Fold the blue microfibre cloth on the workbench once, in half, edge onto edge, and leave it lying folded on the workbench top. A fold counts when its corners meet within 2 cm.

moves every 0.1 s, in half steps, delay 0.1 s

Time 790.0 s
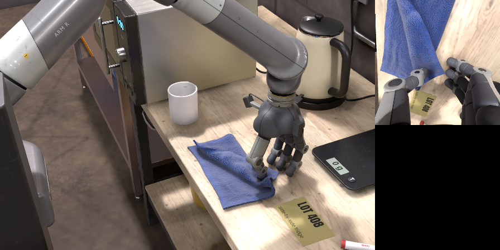C534 R541696491493600494578509562039t500468676i530530678m500530678r470530678e464573489

R496508498498500502500
R494508496t500504500i500495500m500495500r500495500
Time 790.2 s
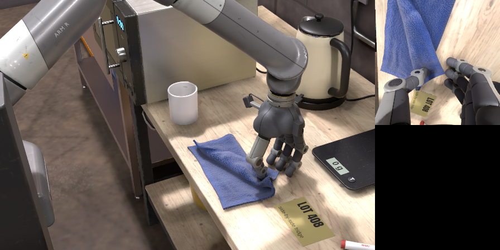C534 R541696491492599494578510562034t500470675i530526678m500527678r470527678e464573489

R494508496t500504500i500495500m500495500r500495500
R494508496t500504500i500495500m500495500r500495500
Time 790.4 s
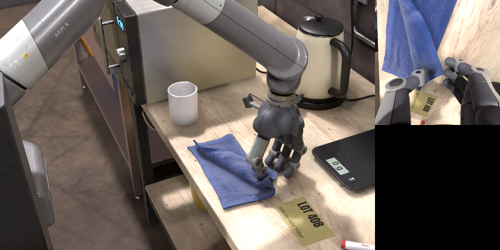C534 R540696491492599494578510562030t500471675i530524678m500524678r470524678e464573489

R494508496t500504500i500495500m500495500r500495500
R494506496t500504501i500495500m500495500r500495500
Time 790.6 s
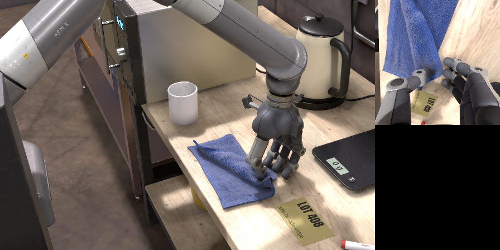C534 R540696490492599493578511562024t500474675i530521678m500521678r470521678e464573489

R494504496i500495500m500495500r500495500
R496504496t500503501i500495500m500495500r500495500
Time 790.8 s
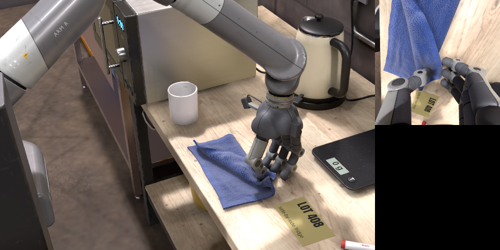C534 R539696490491599493578511562019t500476675i530518678m500518678r470518678e464572489

R496502498t500504500i500495500m500495500r500495500
R496500498t500504500m500496500r500496500
